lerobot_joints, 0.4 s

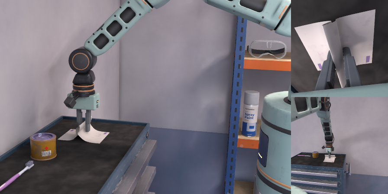R joints 5 63 11 74 -13 45 -80, 696 14 8, 0 0 -100, 100 0 0, 13. Torso joints 320. Camera 271 1157 413, 19 -95 -23, -98 -21 2
{"j1.pos": 5.0, "j2.pos": 62.8, "j3.pos": 10.7, "j4.pos": 73.6, "j5.pos": -13.4, "j6.pos": 44.9, "j7.pos": -80.5, "grip.pos": 17, "t1.pos": 320.1}

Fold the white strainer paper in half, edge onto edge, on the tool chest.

{"j1.pos": 5.4, "j2.pos": 60.0, "j3.pos": 11.1, "j4.pos": 74.4, "j5.pos": -13.2, "j6.pos": 46.9, "j7.pos": -80.6, "grip.pos": 0, "t1.pos": 320.2}
